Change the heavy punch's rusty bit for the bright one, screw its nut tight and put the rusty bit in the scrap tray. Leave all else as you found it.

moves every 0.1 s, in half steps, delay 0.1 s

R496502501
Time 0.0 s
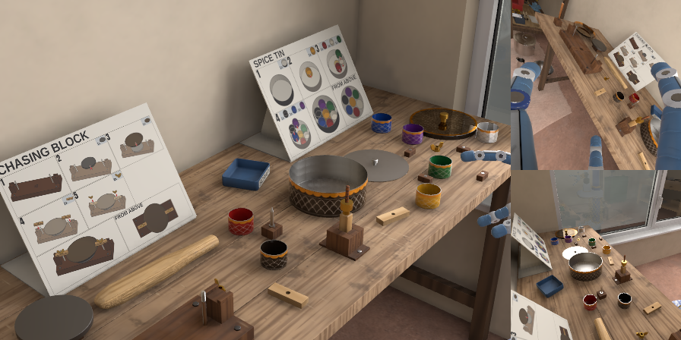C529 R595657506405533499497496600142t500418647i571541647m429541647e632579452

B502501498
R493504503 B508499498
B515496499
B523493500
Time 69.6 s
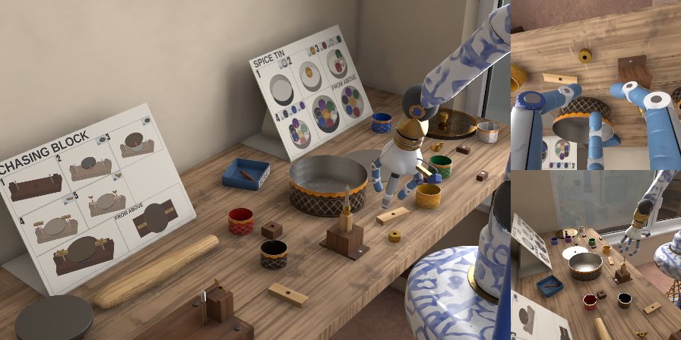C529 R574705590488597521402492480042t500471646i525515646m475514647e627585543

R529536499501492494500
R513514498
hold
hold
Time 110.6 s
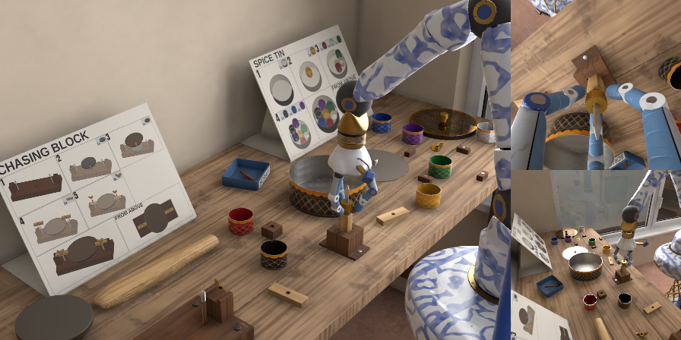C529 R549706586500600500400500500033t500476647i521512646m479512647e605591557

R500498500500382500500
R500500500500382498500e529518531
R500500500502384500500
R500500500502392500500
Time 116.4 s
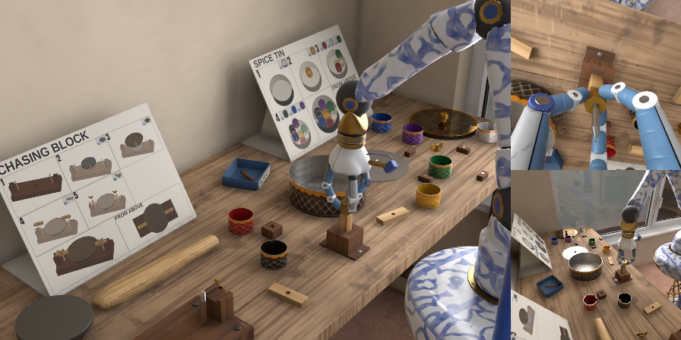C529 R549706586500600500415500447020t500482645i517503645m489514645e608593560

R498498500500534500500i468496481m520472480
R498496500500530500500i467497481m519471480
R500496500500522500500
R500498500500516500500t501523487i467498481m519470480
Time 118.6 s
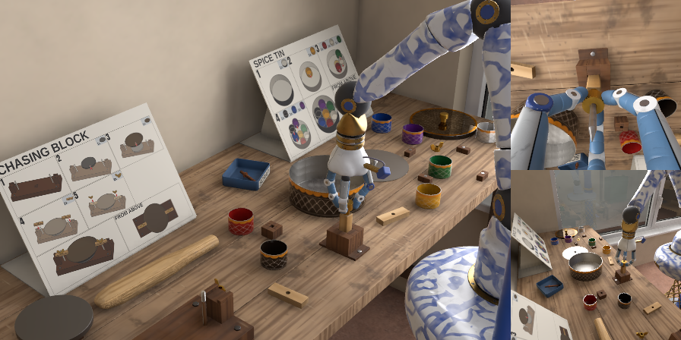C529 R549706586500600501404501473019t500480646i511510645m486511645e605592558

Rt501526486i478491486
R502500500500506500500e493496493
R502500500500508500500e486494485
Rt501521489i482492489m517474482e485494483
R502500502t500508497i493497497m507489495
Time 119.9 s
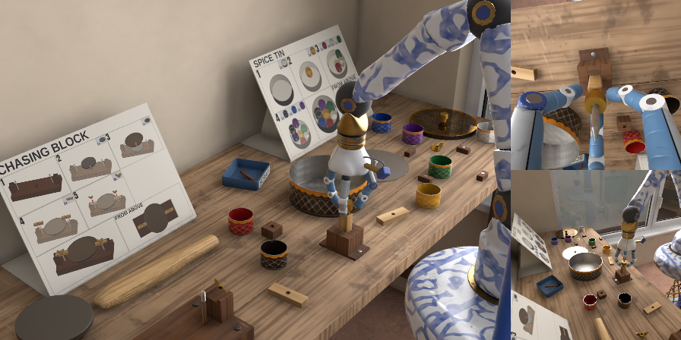C529 R549706586500600501403500476046t500468646i525516646m474516646e603591555

Ri512506501
Rt500495500
Rm498501500
Ri501500500
hold
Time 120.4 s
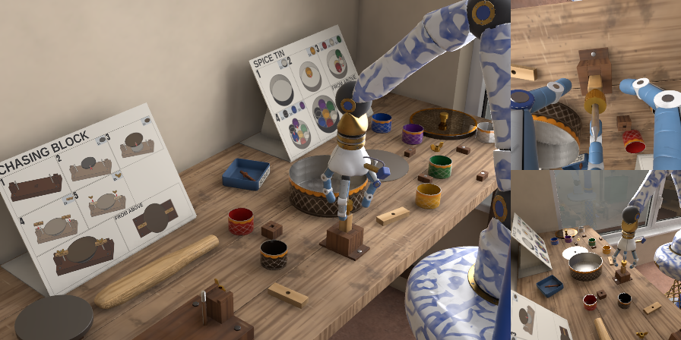C529 R549706586500600501403500476070t500457646i537522647m463522647e603591555

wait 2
R500498500
R500496500
R500478500
R502456500
R502432500
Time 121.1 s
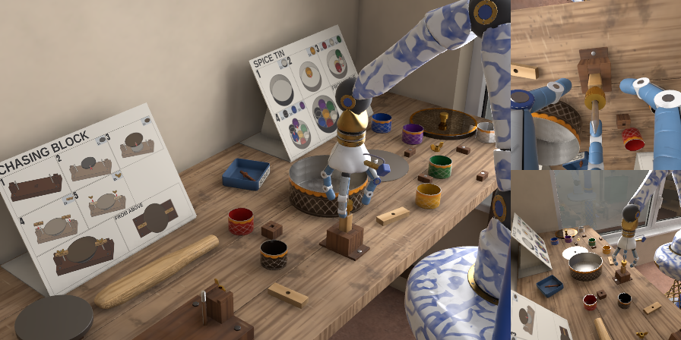C529 R549701586500600501403500477070t500457646i537522647m463522647e605589553

R504420501
R514416488505500505500
R527420472512500512500
R538430454519500518500
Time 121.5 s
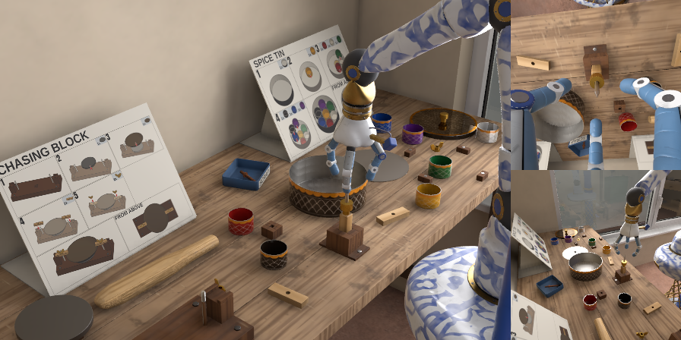C529 R551686585497600504403498476070t500457646i537522647m463522647e608585542

R546444447523500520500
R543456453521500518500
R535464461518500515500
R520480479509500508500
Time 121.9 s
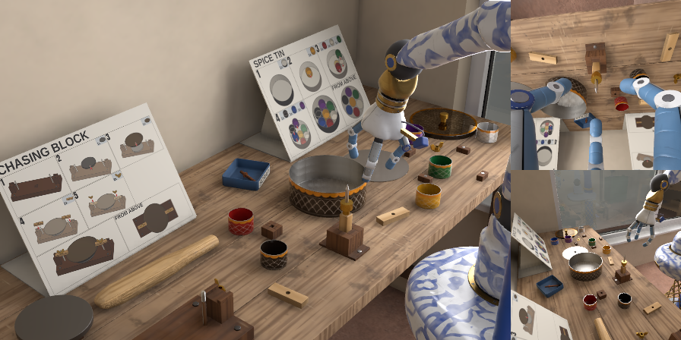C529 R560674574482596521404487475070t500457646i537522647m463522647e611582498

hold
R502500502500500500500
hold
hold
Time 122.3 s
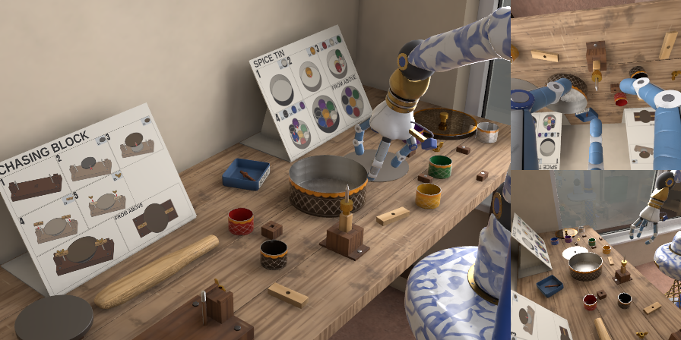C529 R561673574480595522404486475070t500457646i537522647m463522647e612583495

hold
hold
hold
hold
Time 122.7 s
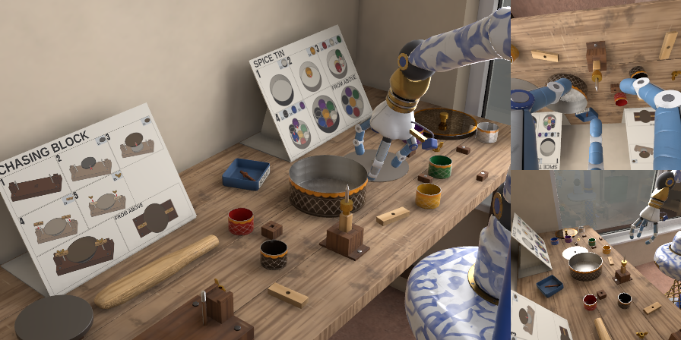C529 R561673574480595522404486475070t500457646i537522647m463522647e612583495

hold
hold
hold
hold
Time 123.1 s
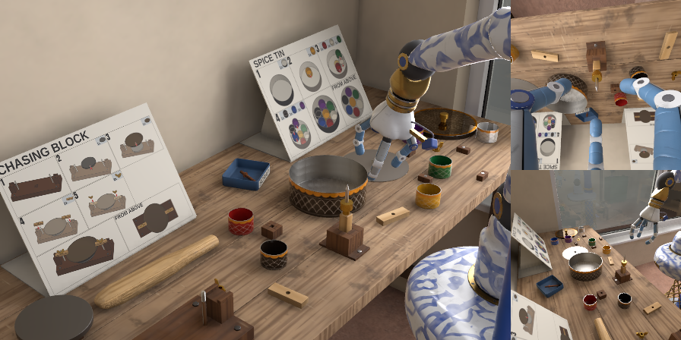C529 R561673574480595522404486475070t500457646i537522647m463522647e612583495

hold
hold
hold
hold
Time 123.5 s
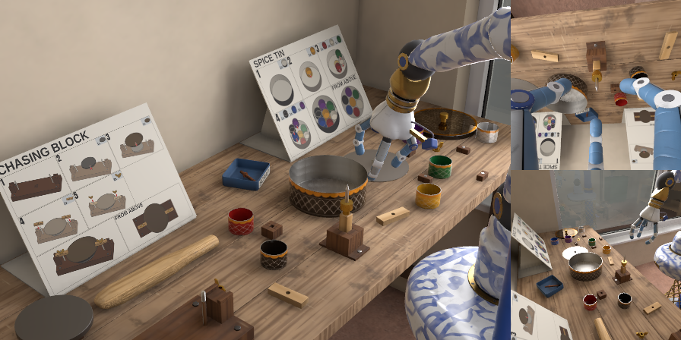C529 R561673574480595522404486475070t500457646i537522647m463522647e612583495

done
